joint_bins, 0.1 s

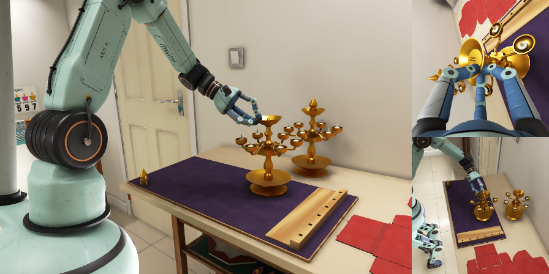R joints -4 15 113 -72 58 -52, 475 -169 242, 23 -79 -58, -16 55 -82, 0, tips 0 -10 146, 5 4 143, -6 4 144. Torso joints 245. Base. Camera -299 -571 418, 76 60 -25, 60 -79 -6

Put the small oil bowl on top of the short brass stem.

128 129 127 129 129 128 0 128 123 130 131 130 131 124 131 131 128 128 128 128
